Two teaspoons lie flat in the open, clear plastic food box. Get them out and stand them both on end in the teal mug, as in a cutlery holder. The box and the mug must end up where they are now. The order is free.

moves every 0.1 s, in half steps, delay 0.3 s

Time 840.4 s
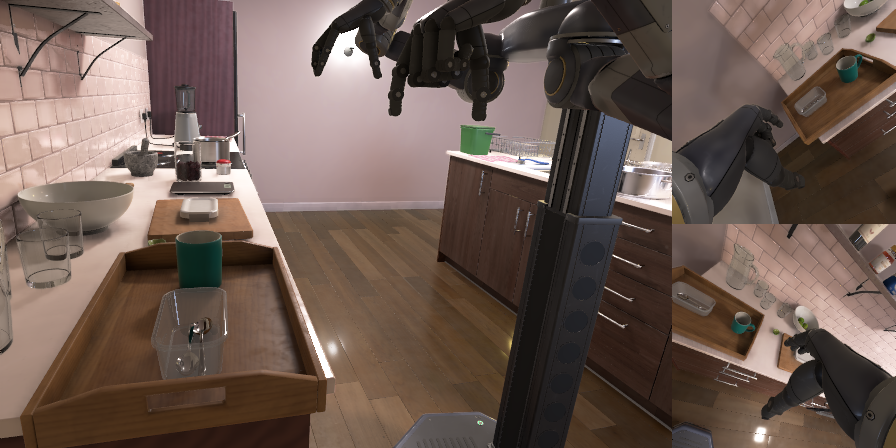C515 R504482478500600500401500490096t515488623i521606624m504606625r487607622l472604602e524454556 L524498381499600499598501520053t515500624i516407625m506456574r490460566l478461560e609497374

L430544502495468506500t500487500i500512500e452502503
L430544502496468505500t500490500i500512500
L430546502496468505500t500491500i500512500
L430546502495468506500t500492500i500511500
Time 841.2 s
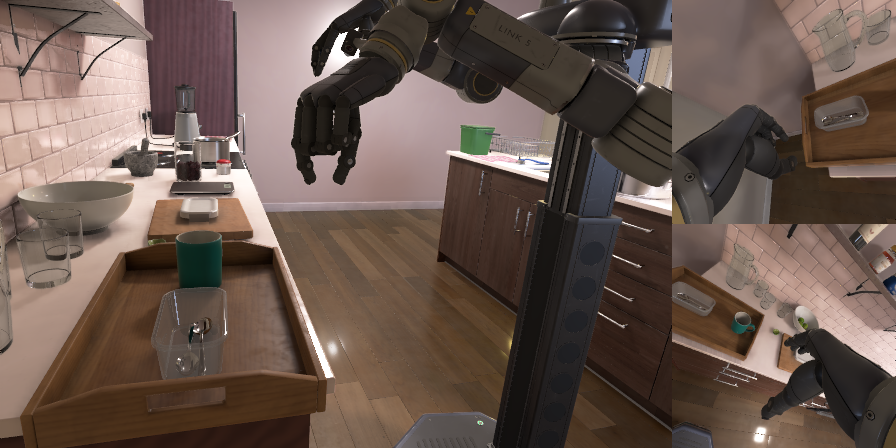C515 R504483478500600500401500490096t515488623i521606624m504606625r487607622l472604602e524454556 L491519380494600493578509562012t515473624i516437625m506456574r490460566l478461560e585501378

L436550501495472504500t500497499i500504499m499500500r500499500l501500500
L439554501496474505500t501487496i502511496m500500498r500500498l500500499
L442560500496478505500t499505502i498491503m500500502r500500501l500500501
L446562501498482503500t500501501i500499501m500500501e446510544
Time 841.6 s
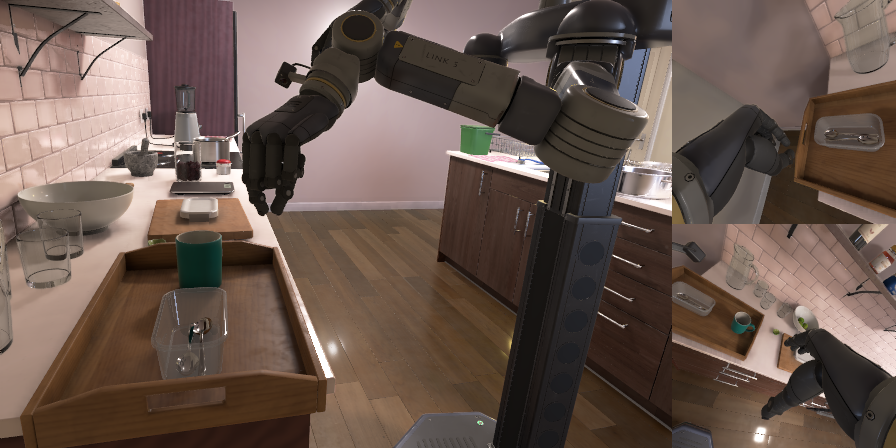C515 R504483478500600500401500490096t515488623i521606624m504606625r487607622l472604602e524454556 L476530380494599488561513578000t516461622i517449622m506456573r490460565l479461559e569502384

L450566502498484503500t500506502i499492502e447506545
L453568502498486503500i499495501
L462562501498488503500t500503501
L470548502499490502500
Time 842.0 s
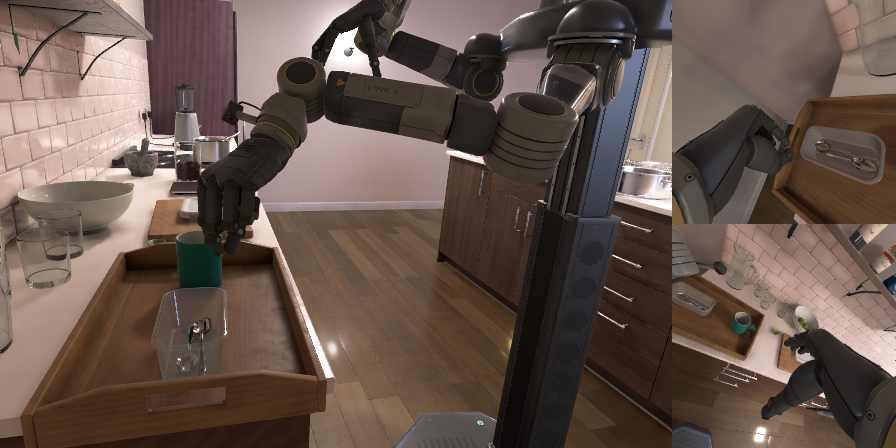C515 R504483478500600500401500490096t515488623i521606624m504606625r487607622l472604602e524454556 L463544379494599485549516586000t515463623i517445624m506456574r490460566l479461559e557504394

L480534503500494503500
L489522501
L496510502499498502500
L500502503
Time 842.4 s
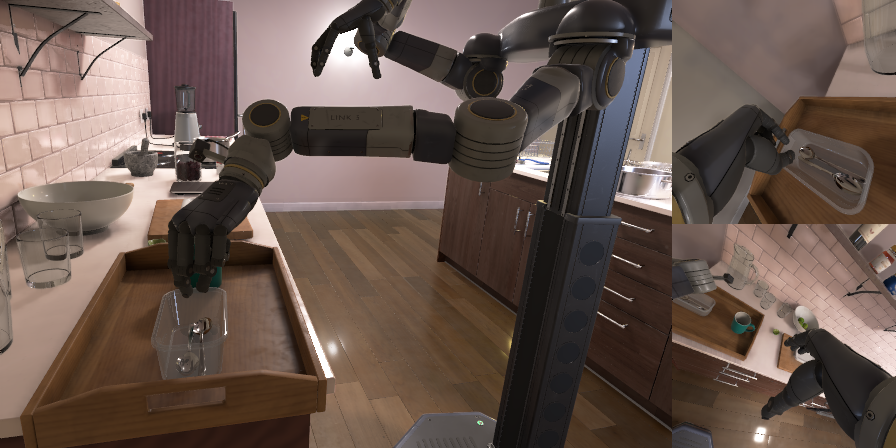C515 R504483478500600500401500490096t515488623i521606624m504606625r487607622l472604602e524454556 L455556379493599484542517589003t515467624i516440625m506456574r490460566l479461560e550506403

hold
hold
hold
hold
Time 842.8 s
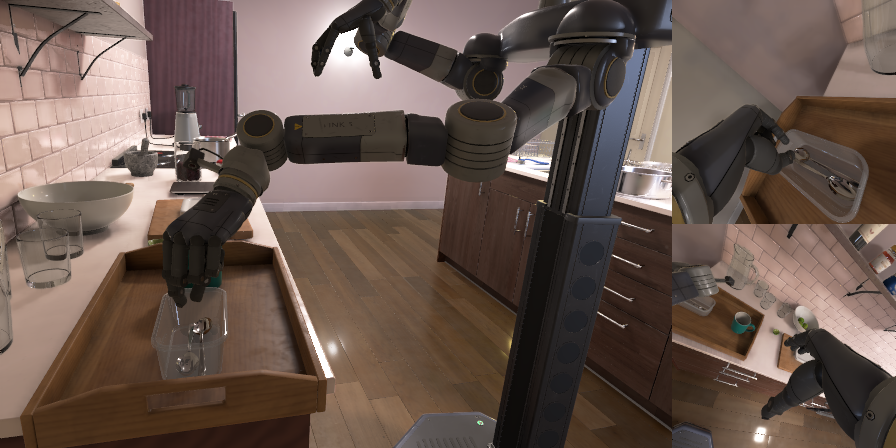C515 R504483478500600500401500490096t515488623i521606624m504606625r487607622l472604602e524454556 L454558379493598484541518589003t515467624i516440625m506456574r490460566l479461560e548506404

hold
L505496504
L505494504
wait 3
L503510502497504500500
L502526501492506501500
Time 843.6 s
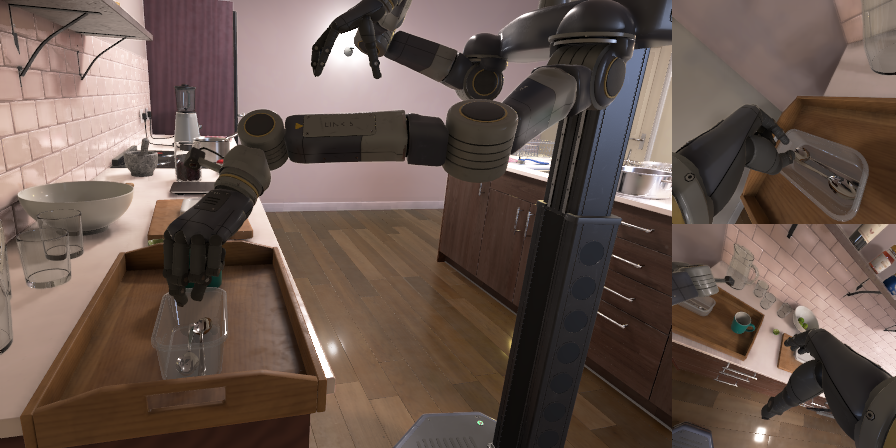C515 R504483478500600500401500490096t515488623i521606624m504606625r487607622l472604602e524454556 L454557379493598484541518589003t515467624i516440625m506456574r490460566l479461560e549506404

L503536500489506501500
L503542500492506501500
L502544497494506501500
L501542498
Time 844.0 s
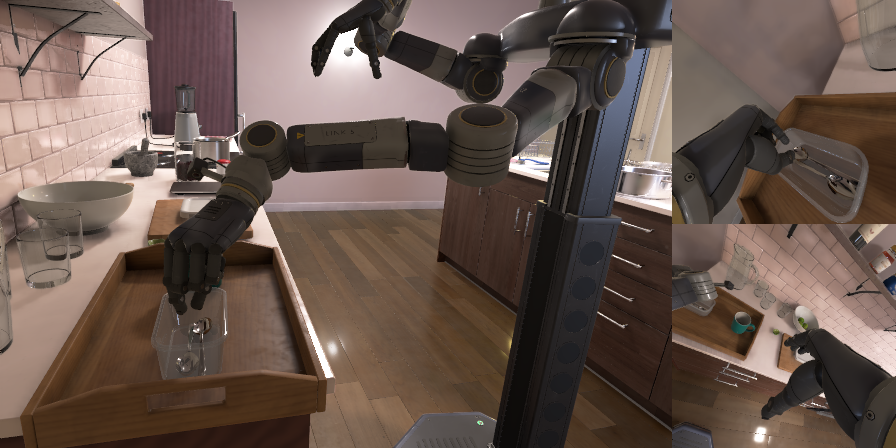C515 R504483478500600500401500490096t515488623i521606624m504606625r487607622l472604602e524454556 L454562379492597479544522587003t515467624i516440625m506456574r490460566l479461560e549509405

L503532500499500502500
L503524500
L502514501
L500508503
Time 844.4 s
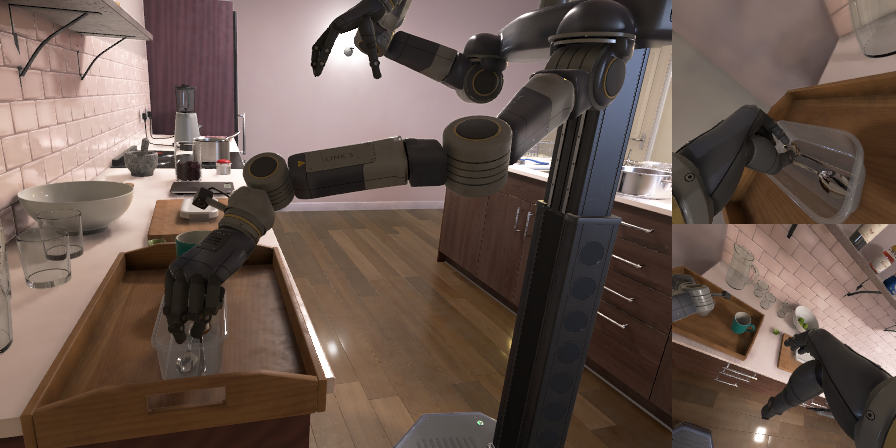C515 R504483478500600500401500490096t515488623i521606624m504606625r487607622l472604602e524454556 L454572378491597477546524585003t515467624i516440625m506456574r490460566l479461560e549513407

L497504500
L493500500
L497500500
L503504502
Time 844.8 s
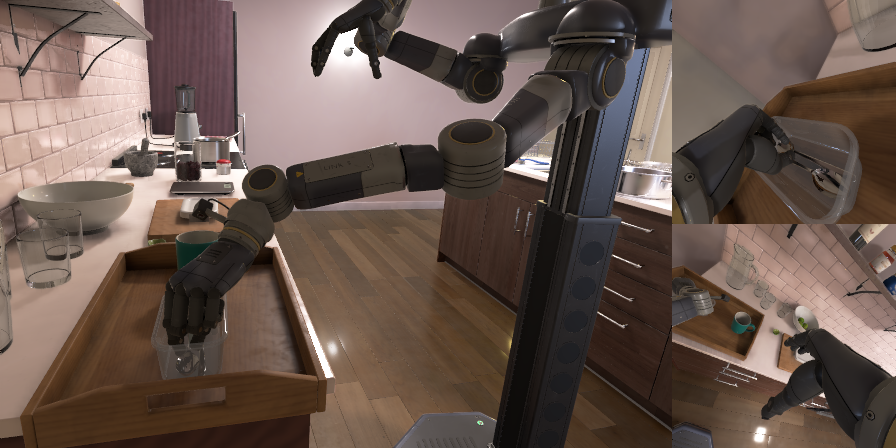C515 R504483478500600500401500490096t515488623i521606624m504606625r487607622l472604602e524454556 L453575378491597477546525585003t515467624i516440625m506456574r490460566l479461560e548513409

L506508502
L506508502
hold
hold
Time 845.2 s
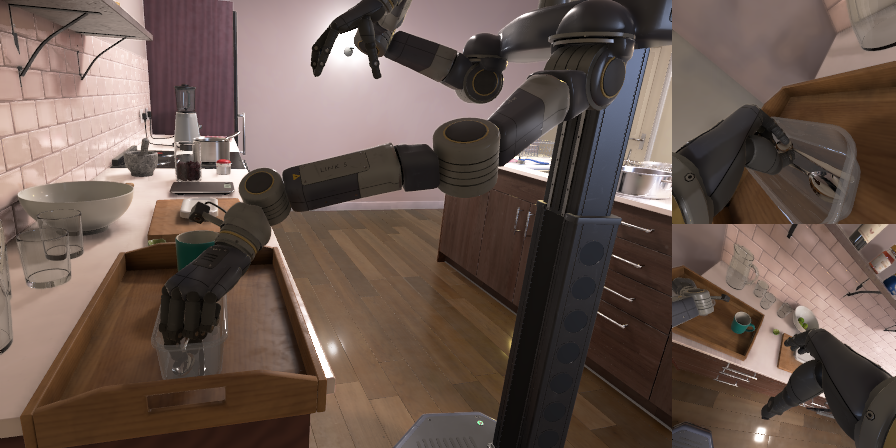C515 R504483478500600500401500490096t515488623i521606624m504606625r487607622l472604602e524454556 L453576378491597477546525585003t515467624i516440625m506456574r490460566l479461560e547514411

L503500502
hold
Lt499496500i500503500
Lt500496500
Lt500496500i501504500
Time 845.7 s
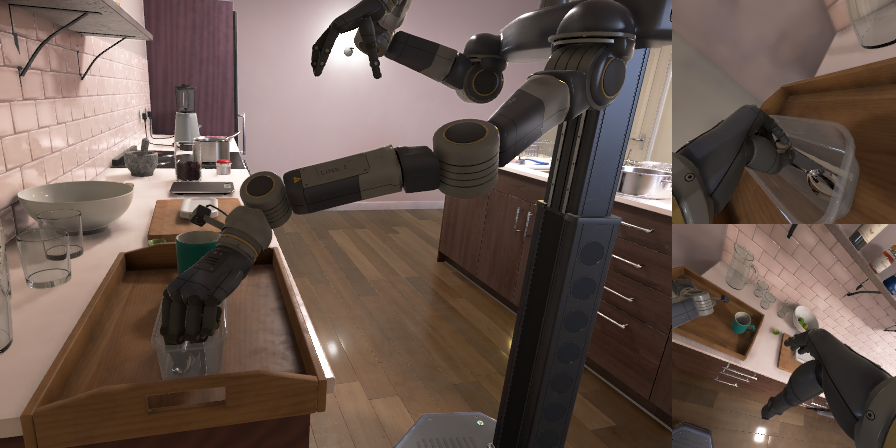C515 R504483479500600500401500490096t515488623i521606624m504606625r487607622l472604602e524454556 L453577378491597477546525585002t515466624i516440625m506456574r490460566l479461560e547514411

Lt500496500i500504500
Lt500501500i500504500
Lt500502500i501505500
Lt500499500
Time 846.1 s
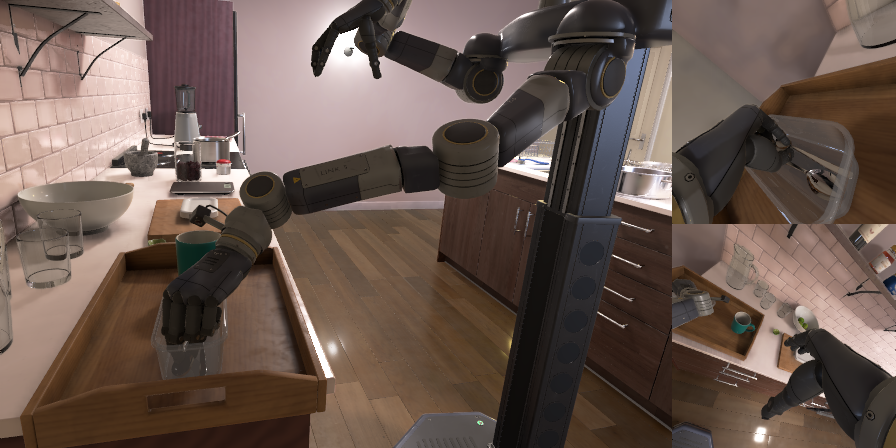C515 R504483478500600500401500490096t515488623i521606624m504606625r487607622l472604602e524454556 L453577378491597477546525585000t515462624i516443625m506456574r490460566l479461560e547514411

Lt500494499i501504498m500500499r500500499l500500499
L503500502t501491498i501506497m500500497r500500497l500500497
Ll501500497
Lt500493498i501507498m500500497r500500497
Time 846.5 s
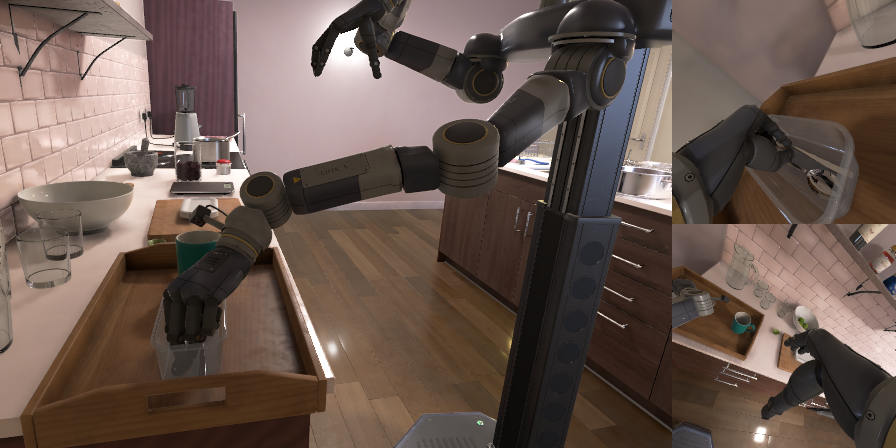C515 R504483478500600500401500490096t515488623i521606624m504606625r487607622l472604602e524454556 L453577377491597477546525585000t515463624i517446626m506456574r490460566l479461560e547514411

L503498502t500493498m500500497r500500497l501499498
Lm500500497l500500498
Lm500500497r500500497l500500498
Lt500494498i501506498m500500497l500500498
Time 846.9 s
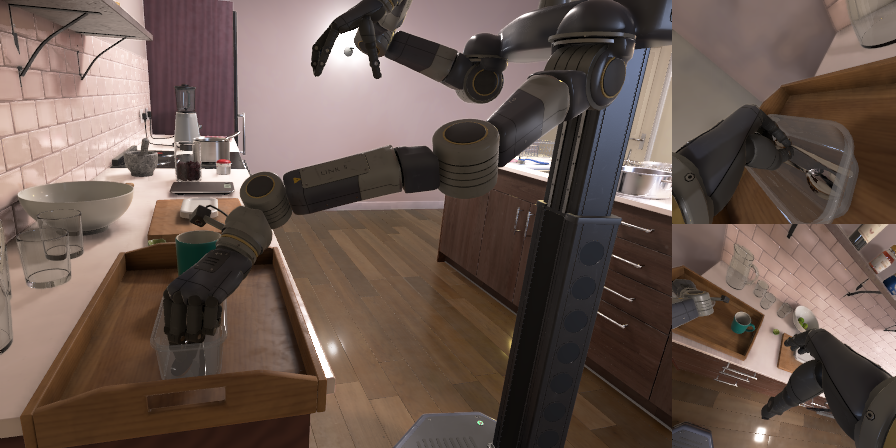C515 R504483479500600500401500490096t515488623i521606624m504606625r487607622l472604602e524454556 L453577378491597477546525585000t515460624i517447625m506456570r490460562l479461556e547514411

Lt500493498i501507498m500500497r500499498
Ll500499499
Lm500499498r500499499l500499499
Lr500499499
L503494502
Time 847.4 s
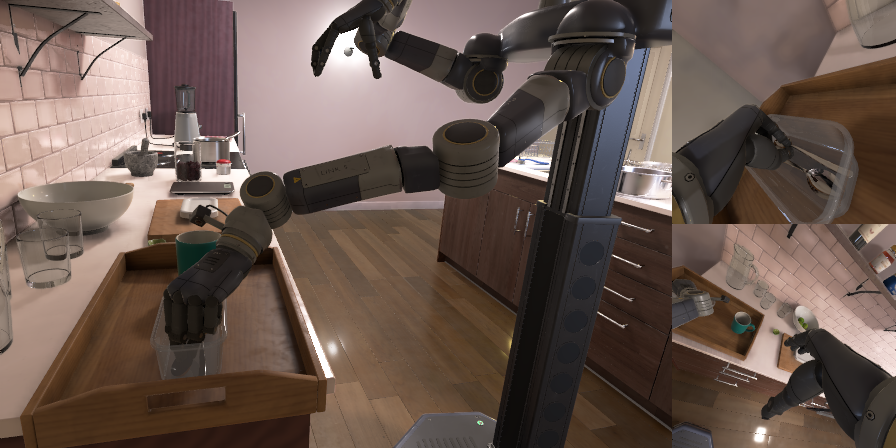C515 R504483479500600500401500490096t515488623i521606624m504606625r487607622l472604602e524454556 L453577378491597477546525585000t515460624i516447626m506456566r490459559l479460553e547514411

L503490502
L503484502t500495498i501506497r499499499
L503474502t500497499i501504498m500501501r499500500e497486490
L505462504m500501502r500500501l500500501
